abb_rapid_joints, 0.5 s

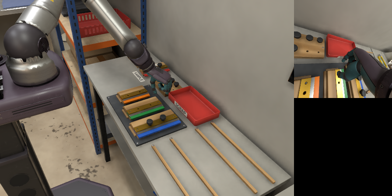R joints -50 68 -49 115 135 16 -69, 521 0 932, 0 0 -100, 85 -53 0, 22, tips 15 21 125, 15 73 125, 6 44 74, -10 41 66, -21 39 60. Torso joints 838. Base. Camera 76 -731 1552, 36 71 -61, 89 -46 0
MoveAbsJ [-49.6,67.6,-49.5,114.9,134.6,16.4,-68.9], vmax, fine, tool0;
g_MoveTo 22.0;
Set_thumb [14.9,21.1,124.6];
Set_index [15.4,72.6,125.4];
Set_middle [5.8,43.5,73.7];
Set_ring [-9.6,40.7,66.3];
Set_little [-21.0,38.8,59.7];
Set_torso [838.2];
Set_base [0.0,0.0,0.0];

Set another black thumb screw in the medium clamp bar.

MoveAbsJ [-53.5,68.8,-49.4,106.5,129.2,21.5,-75.3], vmax, fine, tool0;
g_MoveTo 22.1;
Set_thumb [14.3,20.4,124.7];
Set_index [15.2,72.0,125.4];
Set_middle [5.8,43.7,74.0];
Set_ring [-9.6,40.8,66.4];
Set_little [-21.6,38.7,59.7];
Set_torso [837.2];
